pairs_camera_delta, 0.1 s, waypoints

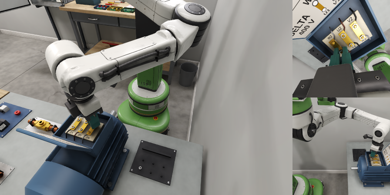R -169 80 489, 0 70 72, -69 -52 51, 9. Base. Camera 664, 0 -70 -71

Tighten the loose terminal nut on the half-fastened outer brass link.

position x=+0 y=+0 z=-1 rotation rx=-0.1 ry=+19.0 rz=+19.4 grip=-9 | base forward=+0 left=+0 turn_left=+0.0
